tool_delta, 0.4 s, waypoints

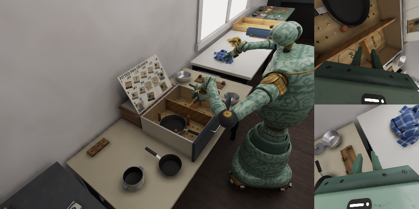R 564 820 1631, -45 69 57, 79 0 62, 26. L 192 842 1064, -36 86 35, -18 -43 88, 26. Base. Camera 1768, -5 63 78, 100 8 0

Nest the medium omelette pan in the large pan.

R500500500 L457537505489478545500 B500500500
